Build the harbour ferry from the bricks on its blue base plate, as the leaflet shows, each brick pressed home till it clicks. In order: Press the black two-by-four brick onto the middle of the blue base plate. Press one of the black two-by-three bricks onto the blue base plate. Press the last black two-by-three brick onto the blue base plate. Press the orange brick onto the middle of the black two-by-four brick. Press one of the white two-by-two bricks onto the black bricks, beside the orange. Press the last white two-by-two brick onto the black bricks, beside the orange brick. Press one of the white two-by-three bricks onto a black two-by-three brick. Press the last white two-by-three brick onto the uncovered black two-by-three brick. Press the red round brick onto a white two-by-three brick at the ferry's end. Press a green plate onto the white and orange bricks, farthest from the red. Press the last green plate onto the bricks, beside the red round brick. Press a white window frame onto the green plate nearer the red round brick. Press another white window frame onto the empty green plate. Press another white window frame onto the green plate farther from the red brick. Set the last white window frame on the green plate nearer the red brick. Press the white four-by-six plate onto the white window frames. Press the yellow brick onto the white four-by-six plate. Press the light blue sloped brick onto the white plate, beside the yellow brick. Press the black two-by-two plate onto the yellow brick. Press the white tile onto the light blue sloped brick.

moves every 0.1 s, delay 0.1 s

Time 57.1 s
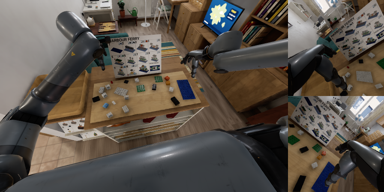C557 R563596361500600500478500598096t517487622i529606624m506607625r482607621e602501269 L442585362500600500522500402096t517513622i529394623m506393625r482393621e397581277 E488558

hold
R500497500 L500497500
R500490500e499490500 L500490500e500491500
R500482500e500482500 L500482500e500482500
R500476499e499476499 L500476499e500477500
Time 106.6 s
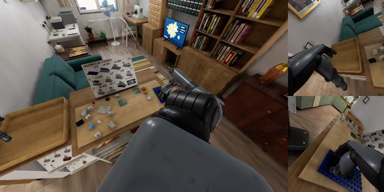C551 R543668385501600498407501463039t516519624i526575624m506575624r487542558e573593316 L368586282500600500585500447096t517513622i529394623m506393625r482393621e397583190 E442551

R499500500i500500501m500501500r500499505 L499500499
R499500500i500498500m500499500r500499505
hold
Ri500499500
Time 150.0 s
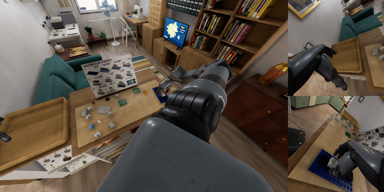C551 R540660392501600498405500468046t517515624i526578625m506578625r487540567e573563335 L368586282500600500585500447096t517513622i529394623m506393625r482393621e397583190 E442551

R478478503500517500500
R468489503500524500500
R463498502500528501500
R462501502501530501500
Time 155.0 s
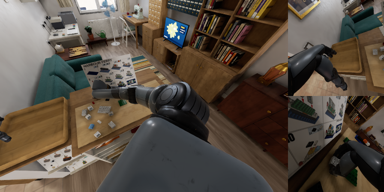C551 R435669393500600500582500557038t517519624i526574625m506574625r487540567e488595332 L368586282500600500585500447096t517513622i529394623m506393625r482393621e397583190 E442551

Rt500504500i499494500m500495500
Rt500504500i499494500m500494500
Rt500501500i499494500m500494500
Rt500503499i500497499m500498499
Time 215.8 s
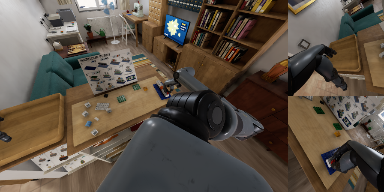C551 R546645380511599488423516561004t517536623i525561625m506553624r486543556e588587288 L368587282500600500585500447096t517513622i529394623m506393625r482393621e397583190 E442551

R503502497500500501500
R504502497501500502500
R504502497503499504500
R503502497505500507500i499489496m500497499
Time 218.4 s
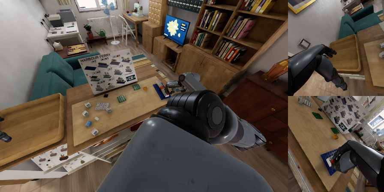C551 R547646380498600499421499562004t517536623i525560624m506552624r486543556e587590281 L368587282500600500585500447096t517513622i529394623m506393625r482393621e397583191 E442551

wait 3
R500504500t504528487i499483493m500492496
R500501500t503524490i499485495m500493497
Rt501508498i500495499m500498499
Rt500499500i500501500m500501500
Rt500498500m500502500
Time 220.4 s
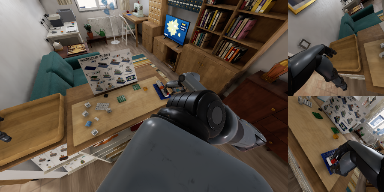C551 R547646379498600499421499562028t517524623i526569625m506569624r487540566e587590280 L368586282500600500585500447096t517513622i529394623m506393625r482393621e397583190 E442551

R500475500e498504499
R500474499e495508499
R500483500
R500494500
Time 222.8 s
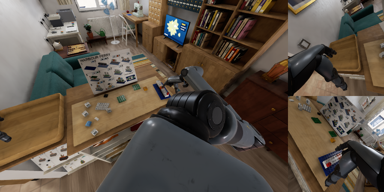C551 R546635379498600499421499561069t516488622i529603624m506544575r487540567e586591281 L368586282500600500585500447096t517513622i529394623m506393625r482393621e397583191 E442551

R464502518500487500500t500512501i499489494
R456504521501484500500i499489490
R452507523501482500500
R451509523501481500500t500502496i500497493
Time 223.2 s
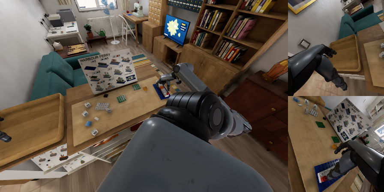C551 R532636386498600499411499546045t517502625i527585620m506544575r487540567e584592294 L368586282500600500585500447096t517513622i529394623m506393625r482393621e397583190 E442551

R451511523501481500500t501506491i500498496
R451512523501482500500t501509487i500499498
R450512523501482500500t500512496i499493497m500500499r500500499
R450512523501482500500t499497503i500499499m500499500r500500499
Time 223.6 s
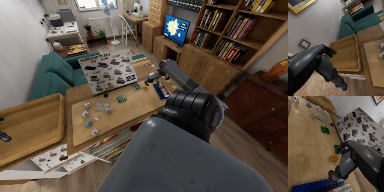C551 R511641396499600499402499519036t518510617i527581613m506544575r487540567e574593315 L368586282500600500585500447096t517513622i529394623m506393625r482393621e397583190 E442551

R451512523501482500500t500499498m500499500r500500501
R454512521501482501500t500503497i500498500m500500499r500500499
R458512519501484501500t501514494i499489497m500500497r500500497
R466510516501488500500t500500496i500501500m500501500r500500501
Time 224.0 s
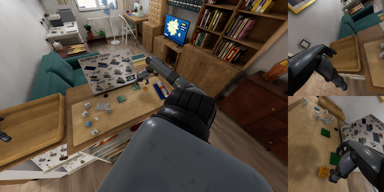C551 R491646405499600499400499492032t517512615i527579612m506543575r487540567e556593333 L368586282500600500585500447096t517513622i529394623m506393625r482393621e397583190 E442551

R475508511501491500500t500501499i500499499m500501500r500500501
R486505506501495500500t500493498i501508502m500500502r500500502
R494502502
hold
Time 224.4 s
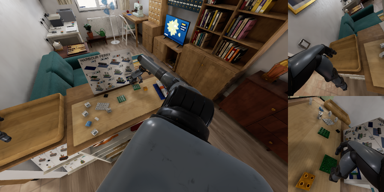C551 R480650410499600499403499478027t517516612i527576611m506544574r487540567e541592341 L368587282500600500585500447096t517513622i529394623m506393625r482393621e397583190 E442551

hold
R501500499500500500500
hold
R500500500
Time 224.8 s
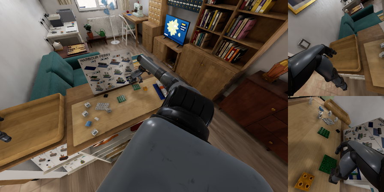C551 R479650411499600500403499478032t517513611i527580612m506544575r487540567e541592341 L368586282500600500585500447096t517513622i529394623m506393625r482393621e397583190 E442551

hold
hold
R500509500
R500518500
R499521500
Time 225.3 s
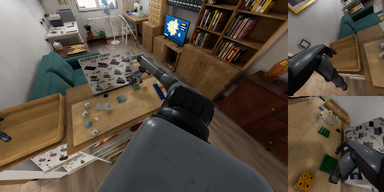C551 R479653411499600500403499478032t517513611i527580612m506544575r487540567e540592341 L368586282500600500585500447096t517513622i529394623m506393625r482393621e397583191 E442551

R500519501
R500514500
R500509500
hold
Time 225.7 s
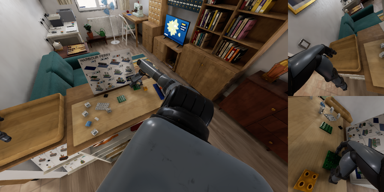C551 R479659411499600500403499478032t518513610i527580612m506544575r487540567e536594341 L368586282500600500585500447096t517513622i529394623m506393625r482393621e397583190 E442551

R501504499t499500500
hold
Ri500499499
hold
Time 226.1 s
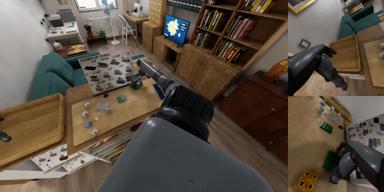C551 R479660411499600500403500478033t517513610i527581612m506544575r487540567e536594341 L368586282500600500585500447096t517513622i529394623m506393625r482393621e397583191 E442551

Rt500499501
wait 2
Rt500505498
hold
R500503500499500501500t500505498i500499500
Rt500500501i500497500
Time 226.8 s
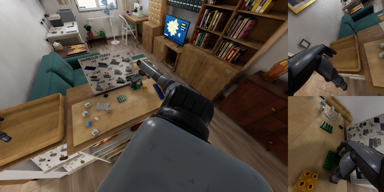C551 R479660411500600500403500478031t517515609i527581611m506544575r487540567e536594341 L368586282500600500585500447096t517513622i529394623m506393625r482393621e397583191 E442551

Rt500502500i499493499m500500498r500500498
Rt500503500m500500497r500500497
hold
Rm500500497r500500497
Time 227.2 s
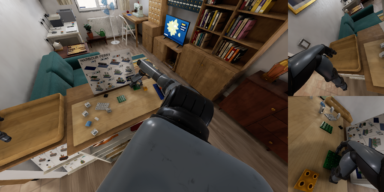C551 R479660411499600500403499478031t517514609i527581612m506544573r487540565e536594341 L368586282500600500585500447096t517513622i529394623m506393625r482393621e397583191 E442551

Rm500500497r500500497
hold
Rm500500497r500500497
R500500499
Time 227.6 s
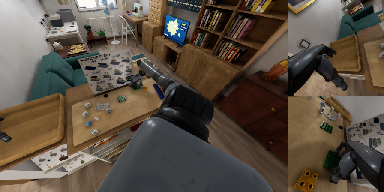C551 R479660411499600500403499478031t517514609i527581612m506544570r487540561e536594341 L368586282500600500585500447096t517513622i529394623m506393625r482393621e397583191 E442551

R500496499m500500497r500501498
R501490500
R502482500
R509477499t501504500m500501498r500501499
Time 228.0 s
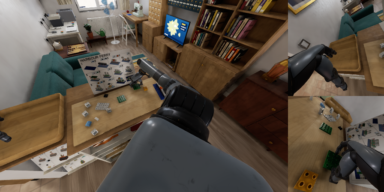C551 R479657411499600499403499478031t517514609i527581612m506544567r487541559e537593340 L368586282500600500585500447096t517513622i529394623m506393625r482393621e397583190 E442551

R521475499
R534479498
R544485498500501500500 L501500501
R549490498
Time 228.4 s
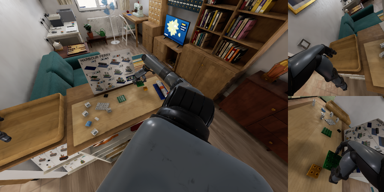C551 R490648410499600500403499478032t517514609i527580612m506545565r487542558e546591339 L368586282500600500585500447096t517513622i529394623m506393625r482393621e397583191 E442551

R550491498500501501500
R548491497 L499500499
R548491497500501500500
R548493497 L500500499
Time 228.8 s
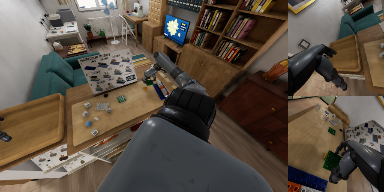C551 R511644409498600500402498479032t517514609i527580612m506545565r487542558e558589334 L368586282500600500585500447096t517513622i529394623m506393625r482393621e397583191 E442551

R548496497499501500500
R542500498
R532503499500501500500
R521506499500501499500
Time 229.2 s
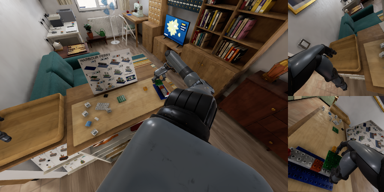C551 R529643409497600500402497481032t517514609i527580612m506545565r487542558e565586331 L368586282500600500585500447096t517513622i529394623m506393625r482393621e397583191 E442551

R511509499
R504508499
hold
hold
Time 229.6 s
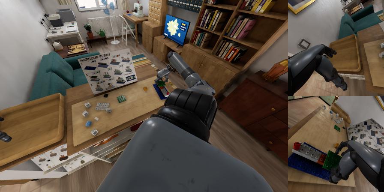C551 R534646408498600500402498481032t517514609i527580612m506545565r487542558e566586330 L368587282500600500585500447096t517513622i529394623m506393625r482393621e397583190 E442551

R500500500
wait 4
R499502500500501499500
R498505501500502497500
R498506500
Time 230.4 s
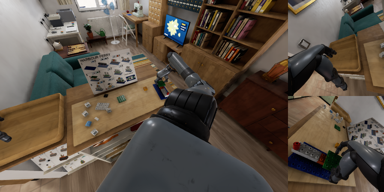C551 R534647408499600500402499482032t517514609i527580612m506545565r487542558e566586330 L368586282500600500585500447096t517513622i529394623m506393625r482393621e397583190 E442551

R499504499
R500503498
R500502498
R501502497
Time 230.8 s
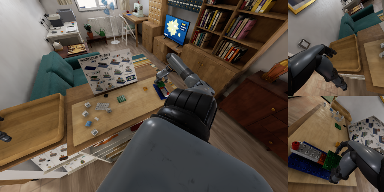C551 R533648408501600500401501483032t517514609i527580612m506545565r487542558e566587330 L368586282500600500585500447096t517513622i529394623m506393625r482393621e397583191 E442551

R502502498
R503502500
hold
R501501501
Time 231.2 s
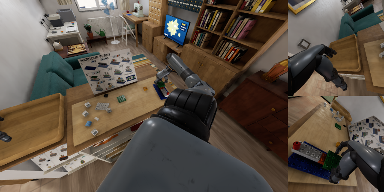C551 R534648408501600500401501483032t517514609i527580612m506545565r487542558e567587329 L368587282500600500585500447096t517513622i529394623m506393625r482393621e397583191 E442551

R499501502
R499501501
R500501499
hold
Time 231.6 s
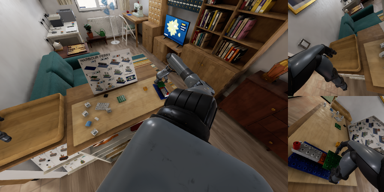C551 R534648408501600500401501483032t517514609i527580612m506545565r487542558e566587330 L368586282500600500585500447096t517513622i529394623m506393625r482393621e397583191 E442551

hold
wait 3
R500504500
R500507500500500499500
R500511500500500498500
